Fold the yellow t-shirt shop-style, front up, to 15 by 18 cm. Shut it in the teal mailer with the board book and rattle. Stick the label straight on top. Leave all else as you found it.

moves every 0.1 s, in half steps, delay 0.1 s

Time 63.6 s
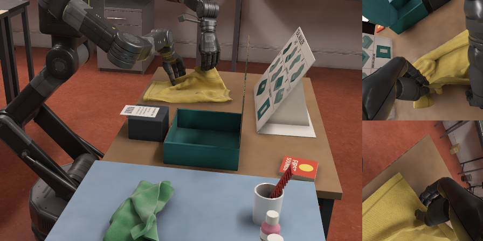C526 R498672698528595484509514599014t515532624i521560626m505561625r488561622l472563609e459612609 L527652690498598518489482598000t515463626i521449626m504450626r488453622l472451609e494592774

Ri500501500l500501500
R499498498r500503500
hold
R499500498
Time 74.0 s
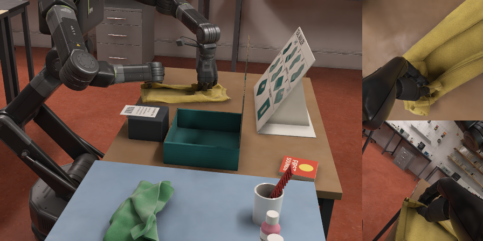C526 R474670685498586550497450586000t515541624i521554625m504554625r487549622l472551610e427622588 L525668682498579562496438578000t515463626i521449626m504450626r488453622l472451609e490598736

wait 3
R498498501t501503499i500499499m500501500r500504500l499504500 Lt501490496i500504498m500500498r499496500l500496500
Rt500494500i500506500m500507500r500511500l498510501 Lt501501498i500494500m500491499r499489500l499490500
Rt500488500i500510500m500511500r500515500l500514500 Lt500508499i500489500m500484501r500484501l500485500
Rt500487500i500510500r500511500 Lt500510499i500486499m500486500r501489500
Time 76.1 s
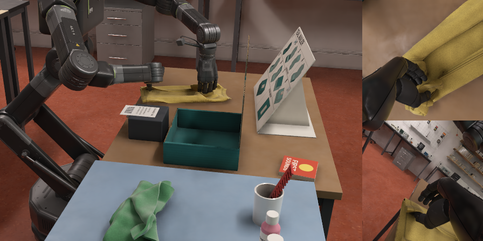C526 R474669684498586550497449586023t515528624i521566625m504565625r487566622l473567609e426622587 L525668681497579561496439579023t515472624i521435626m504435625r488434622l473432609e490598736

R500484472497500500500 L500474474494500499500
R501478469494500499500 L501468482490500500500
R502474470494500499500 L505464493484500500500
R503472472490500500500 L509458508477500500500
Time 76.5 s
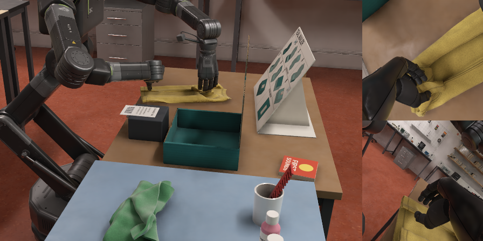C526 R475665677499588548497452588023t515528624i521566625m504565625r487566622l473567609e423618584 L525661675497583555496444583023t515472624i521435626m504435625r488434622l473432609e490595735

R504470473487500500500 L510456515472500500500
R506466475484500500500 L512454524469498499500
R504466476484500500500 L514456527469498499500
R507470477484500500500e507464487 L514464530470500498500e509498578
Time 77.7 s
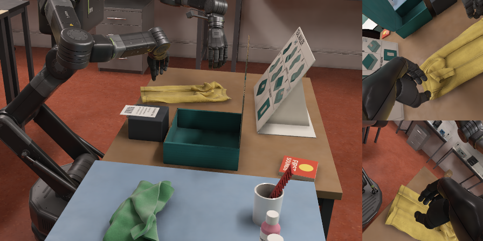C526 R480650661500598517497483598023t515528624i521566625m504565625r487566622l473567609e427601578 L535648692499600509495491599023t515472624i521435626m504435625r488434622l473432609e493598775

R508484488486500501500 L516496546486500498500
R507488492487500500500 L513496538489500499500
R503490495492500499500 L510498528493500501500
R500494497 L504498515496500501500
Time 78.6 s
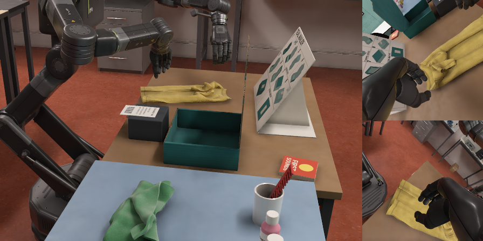C526 R482648658500600509497491600023t515528624i521566625m504565625r487566622l473567609e429599578 L539648700500600500495500600023t515472624i521435626m504435625r488434622l473432609e490601783

R506498501498504501500t500496500i500504500m500504500r500505500l500505500 L499500498t500502500i500497500m500497500r500497500l500497500
R513496497497510503500t500491500i500510500m500510500r500510500l500510500 L501502494t500506500i500493500m500493500r500493500l500493500
R522494495497518505500t500486500i500515500m500515500r500515500l500512500 L502506490e504496489
R528494493497524505500t500487500m500513500l500513500 L502510490t500505500
R532496492495528507500i500507500r500508500l500508500 L504510489500502500500
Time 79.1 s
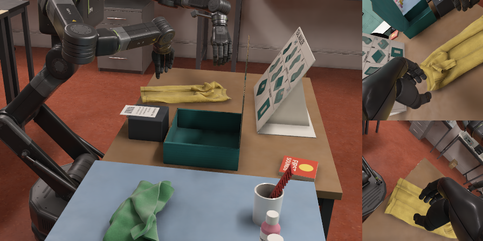C526 R485647658498600507506493600045t515518624i521577625m504577625r487577622l473578609e431598579 L540649699500600500495500600034t515477624i521428626m504428625r488428622l473426610e491601781

R537496491495528507500 L503512487
R538496490493528508500 L503512487499502498500
R538496490493530508500 L504514489
R538496493495530507500e518488506 L502514490
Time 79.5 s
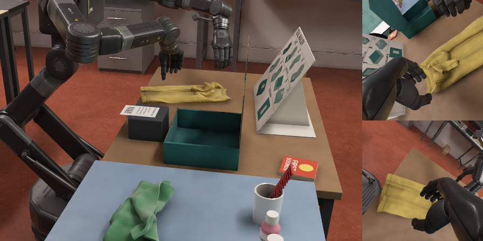C526 R492647655494600504524497597055t515512624i521581625m504582625r487583622l472584609e433598580 L540651696500600500496500600036t515479624i521428626m504428625r488427622l473426609e491602778

R538496493495530507500 L501514492500502500500
R539496491495530507500 L501516492
R539496494495530507500 L501516492
R539498494493530508500 L501516494
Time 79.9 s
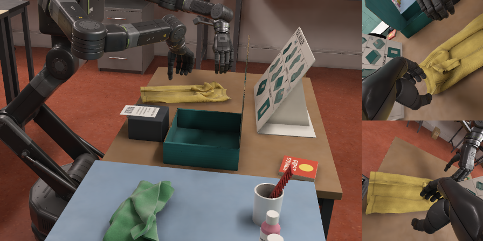C526 R500646653489599503545503589055t515511624i521581625m504582625r487583622l473584609e437596581 L541655694500600500497500600036t515479624i521428626m504428625r488427622l473426609e491603775

R539498494493530508500 L500516497500502497500
R539498494496530508500 L499518498
R541498493499528508500 L497518500500502500500
R542498495501530507500 L497520500
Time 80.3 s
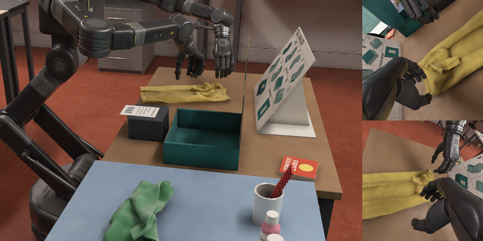C526 R508647652483599502563509578055t515511624i521581625m504582625r487583622l473584609e441595584 L542659693501600500498500600036t515479624i521428626m504428625r488427622l473426609e491605773

R542500495501530507500 L497520500
R541502493501530507500 L498520501
R541502493499528508500 L498520501
R541502493500528510500 L498522501
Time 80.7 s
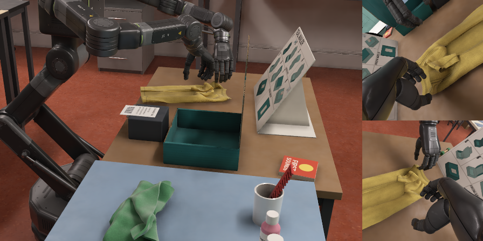C526 R517647650478597507577513562055t515511624i521581625m504582625r487583622l473584609e446595587 L542664692500600500499500600036t515479624i521428626m504428625r488427622l473426609e490608771

R541504493502530509500e526494520 L498524501
R541504493501528507500 L498522501
R537502496501526507500 L497520500
R527502496499520506500 L497518500
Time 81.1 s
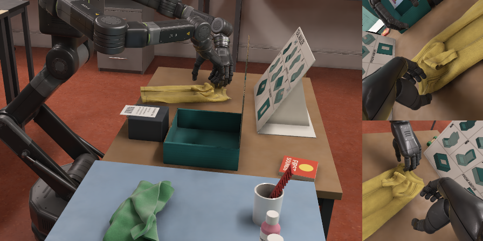C526 R526648649473596513587518546055t515511624i521581625m504582625r487583622l473584609e451594591 L542669692500600500499500600036t515479624i521428626m504428625r488427622l473426609e490610770

R519502498500516503500 L498512501
R510500500 L498504501
hold
hold
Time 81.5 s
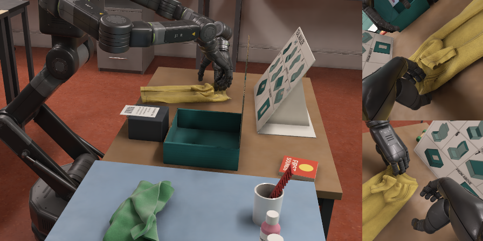C526 R531649648472595516591521535055t515511624i521581625m504582625r487583622l473584609e454595594 L542672692500600500499500600036t515479624i521428626m504428625r488427622l473426609e489611769

hold
R498496501500500500500 Lt500497500i500504500m500503500r500504500l500502500
Lt500495500i500506500m500505500r500506500l500504500
hold
R498498501 Lt500495500i500506500m500505500r500506500l500504500
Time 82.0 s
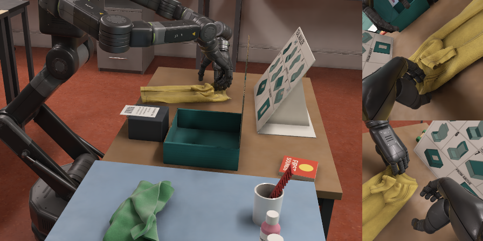C526 R531649648472595516591521535055t515511624i521581625m504582625r487583622l473584609e454594594 L542672692500600500499500600029t515476624i521432626m504431625r488432622l472428609e489611769

Lt500496500i500506500m500505500r500506500l500505500
Lt500496500i500506500m500505500r500506500l500505500
Lt500496500i500506500m500505500r500506500l500506500
Lt500496500i500506500m500505500r500506500l500506500
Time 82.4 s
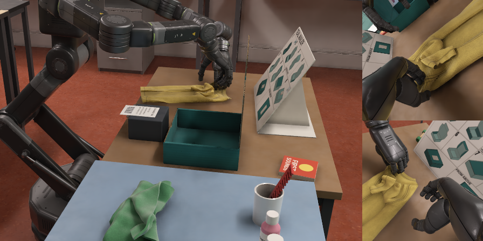C526 R531649648472595516591521535055t515511624i521581625m504582625r487583622l473584609e454595594 L542672692500600500499500600018t515471624i521439626m504437625r488439622l472434610e489611769

Lt500496500i500506500m500505500r500506500l500506500
Lt500496500i500506500m500505500r500506499l500506500
Lt500496500i500507500m500505500r500506499l500506500
Lt500495500i500507499m500505500r500506500l500506500
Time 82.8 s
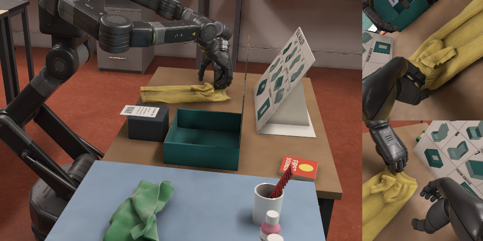C526 R531649648472595516591521535055t515511624i521581625m504582625r487583622l473584609e454595594 L542672692500600500499500600007t515466624i521445626m504443625r488446622l472441610e489611769

Lt500495500i500507498m500505500l500506500
Lt500495500m500505500r500505500l500506500
Lt500494500m500505500l501505500
Lt500493500m500505500
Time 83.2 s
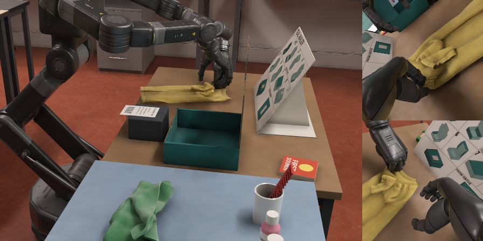C526 R531649648472595516591521535055t515511624i521581625m504582625r487583622l473584609e454595594 L542672692500600500499500600000t514463625i522450625m504449626r488452622l472448610e489611769

Lt501491499
Lt501492498i499503499m500502499
Lt502487496i499506498m500504498
Lt502484494i499509497m500505497
hold
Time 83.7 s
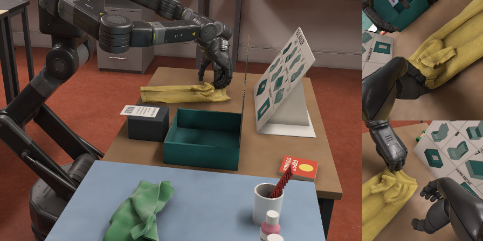C526 R531649648472595516591521535055t515511624i521581625m504582625r487583622l473584609e454595594 L542672692500600500499500600000t514462626i521449626m504450626r488453621l473451610e489611769

hold
hold
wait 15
L497494503494500499500
L498490504490500500500
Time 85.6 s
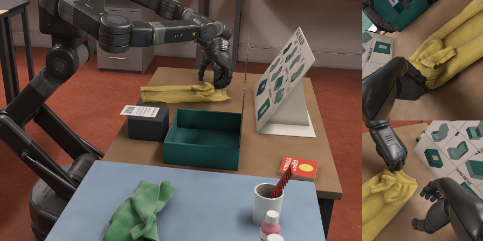C526 R531649648472595516591521535055t515511624i521581625m504582625r487583622l473584609e454595594 L542672692500600500499500600000t514461625i522450626m503451626r488453621l473451610e489611769

L497486505484498500500
L495482504480500501500
L497482505477500500500
L498480504476500499500e489514524
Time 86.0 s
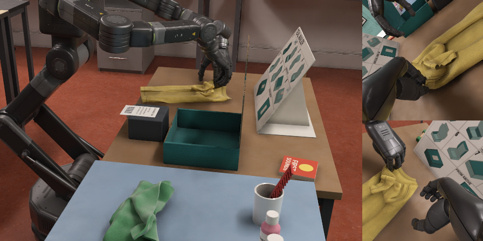C526 R531649648472595516591521535055t515511624i521581625m504582625r487583622l473584609e454595594 L541669692500599488499512599000t514461625i522450626m503451626r488453621l473451610e488614773

L495480504474500500500e488514523
L495482504474500500500
L495482504474500500500
L495484504474500500500
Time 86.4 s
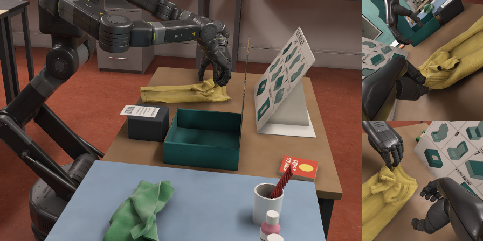C526 R531649648472595516591521535055t515511624i521581625m504582625r487583622l473584609e454594594 L541665692501595470498530595000t514461625i522450626m503451626r488453621l473451610e485617778

L494482502474500500500
L493484501474500500500
L493484501474500500500
L494484502474500500500
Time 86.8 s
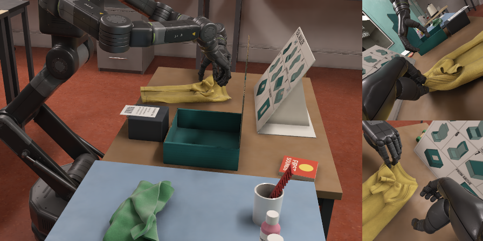C526 R531649648472595516591521535055t515511624i521581625m504582625r487583622l473584609e454594594 L540662692501588453499547588000t514461625i522450626m503451626r488453621l473451610e481622781

L494484502474500500500
L493486501474500500500
L492488499476500499500
L494488499479500499500
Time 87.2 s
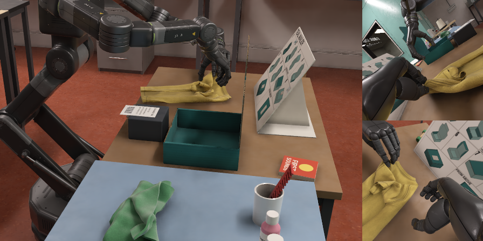C526 R531649648472595516591521535055t515511624i521581625m504582625r487583622l473584609e454594594 L539659691501578438499562578000t514461625i522450626m503451626r488453621l473451610e477628781

L497490500483500501500
L496492501487500500500
hold
L497498500497500500500
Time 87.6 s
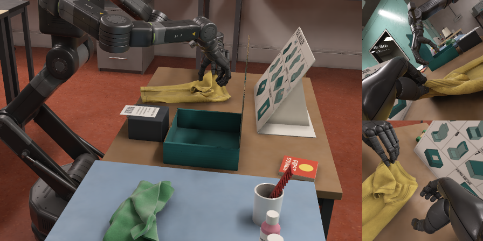C526 R531649648472595516591521535055t515511624i521581625m504582625r487583622l473584609e454594594 L538657691501571430499570571000t514461625i522450626m503451626r488453621l473451610e475631779

hold
hold
hold
R504498505 L498496501
R513498510498498501500 L497494500497500500500
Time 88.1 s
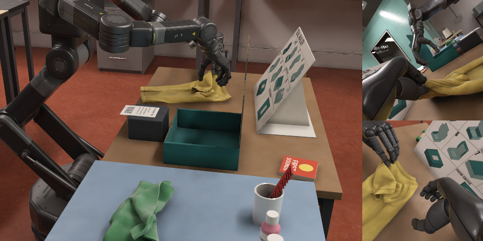C526 R531649648472595516591521535055t515511624i521581625m504582625r487583622l473584609e454594594 L538657691501571429499571571000t514461625i522450626m503451626r488453621l473451610e474631779

R523498515498496504500
R529498520498496504500 L496494501497500500500
R532500523497496505500 L497494503497500500500
R534502526497496505500 L497492503496500501500
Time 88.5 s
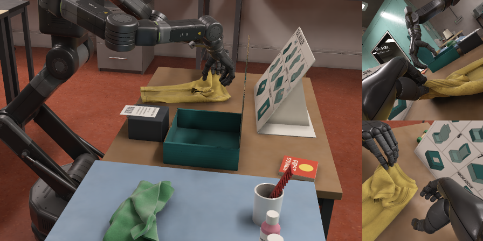C526 R535649651469594515590523537055t515511624i521581625m504582625r487583622l473584609e459595599 L538657690501570428499572570000t514461625i522450626m503451626r488453621l473451610e474632779

R530504527497496505500 L498492501496500501500
R528506529497496503500 L497492500
R524506530497496503500 L494492499497500500500
R522506531497496503500 L496492501496500498500
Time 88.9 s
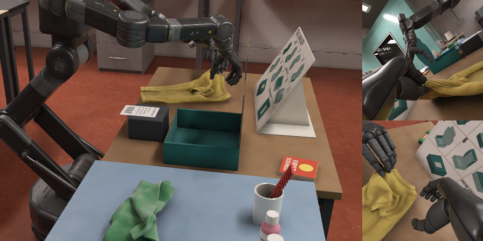C526 R542650656465593512588528539055t515511624i521581625m504582625r487583622l473584609e466594609 L538655691501568427498573568000t514461625i522450626m503451626r488453621l473451610e474632779

R519508533497496503500 L497494500494500499500
R518510535 L497494500
R517514537498498501500 L496494498497500500500
R516516536 L496492501497500500500
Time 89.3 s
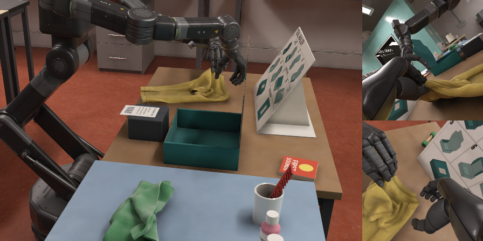C526 R546653663463592509586530541055t515511624i521581625m504582625r487583622l473584609e471595620 L538654690501566425499575566000t514461625i522450626m503451626r488453621l473451610e473633779

R514520537498498501500 L494492499
R514522533498498501500 L496492501497500500500e503496503
R509524531 L497492500497500500500e504496502
R506524526498498501500 L497492500496500501500
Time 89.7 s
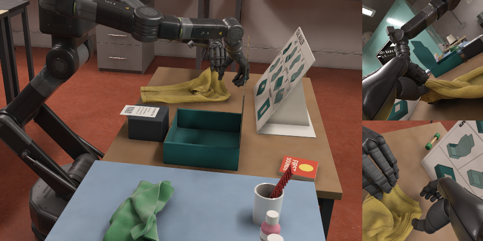C526 R550658671461592508585532542055t515511624i521581625m504582625r487583622l473584609e475596634 L537653690501564423499577564000t514461625i522450626m503451626r488453621l473451610e473633780

R502528522 L496492498
R499528518 L496492498496500498500
R493530513 L496492498496500498500
R492530512 L494492499494500499500
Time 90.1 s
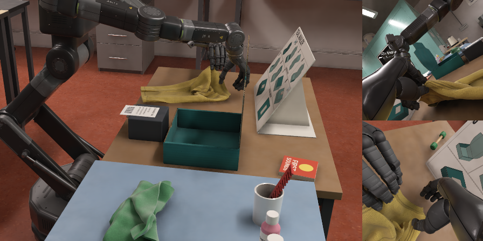C526 R551663675461592507584533542055t515511624i521581625m504582625r487583622l473584609e476598641 L537652690501562422499578562000t514461625i522450626m503451626r488453621l473451610e473633780

R491526508 L496492498
R491518505
R493508501
L497496500
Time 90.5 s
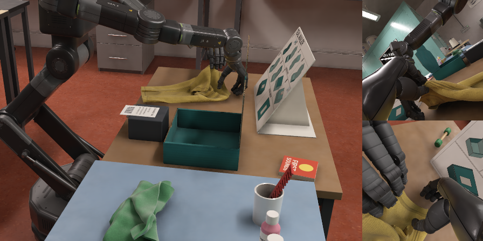C526 R550669678461592507584533542055t515511624i521581625m504582625r487583622l473584609e475601642 L537651690501560420499580560000t514461625i522450626m503451626r488453621l473451610e472634779

hold
R497498500 L497498500
hold
hold
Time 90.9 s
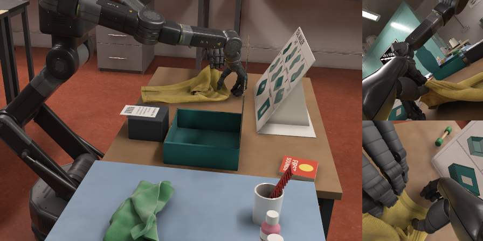C526 R550669677461592507585533542055t515511624i521581625m504582625r487583622l473584609e475601642 L537651690501560420499580560000t514461625i522450626m503451626r488453621l473451610e472634780

hold
hold
R495496497 L497496497
hold
hold
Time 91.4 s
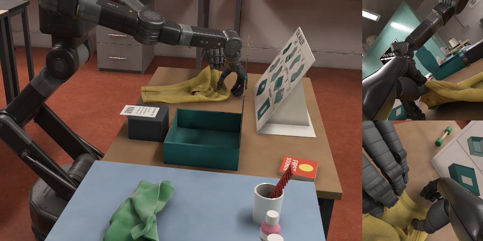C526 R550669677461592507585533542055t515511624i521581625m504582625r487583622l473584609e475601642 L536651690501560420499580560000t514461625i522450626m503451626r488453621l473451610e472634779

hold
hold
R494498499502502499500t500507500i500494500m500495500r500494500l500493500
R493500501503504500500t500513500i500489500m500489500r500489500l500488500
R490500500503504500500t500513500i500488500m500488500r500488499l500487500 L496498498
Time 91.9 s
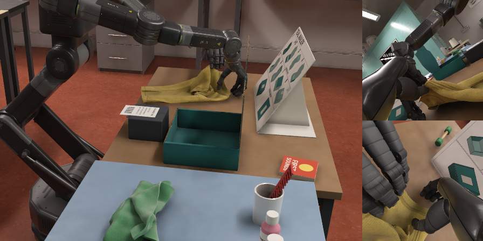C526 R550669677461592508585532542054t515512624i521580625m504581625r487582622l472583609e475602641 L537651690501560420499580560000t514461625i522450626m503451626r488453621l473451610e472634779

R491498502502504499500t500511500i500488500m500488500r500487499l500488500
R493498501502506499500t500509500i500488500m500488500r500487500l500488500
R491500502502506499500t500508500i500489500m500489500r500489500l500495500e497496484
R490500500502506499500t500509500i500495500m500495500r500495500l500495500e499498483
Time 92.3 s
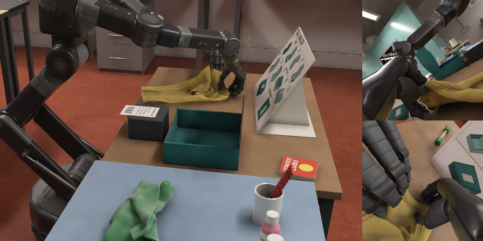C526 R548670678462592511587532539021t515528624i521563625m504564625r487564622l472565609e474603636 L536651690501560420499580560000t514461625i522450626m503451626r488453621l473451610e472634780

R491496502502504499500t500502500i500497500m500496500r500497500l500497500e497500484
R491498502503504500500t500502500
R493498501502506499500t501504499i500496499m500498499r500496500l500496500
R493498501502506499500t502519493i499489496m500495497r500494500l500494500
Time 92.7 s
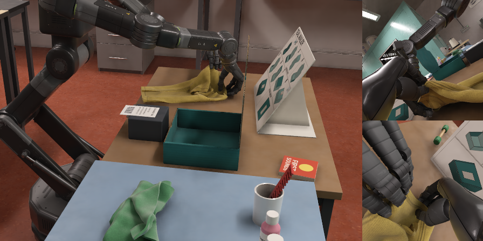C526 R547670678462592513588531537012t515533624i521559625m504559625r487560622l472561609e473603633 L536651690501560420499580560000t514461625i522450626m503451626r488453621l473451610e472634780

R490498500502504499500t504530487i499484493m500492496
R490496500502504499500t503521491i499489496m500494498
R491496502502504499500t502514495i500491497m500497500r500498500
R493496501502506499500t502509496i500492497r500498500l500499500
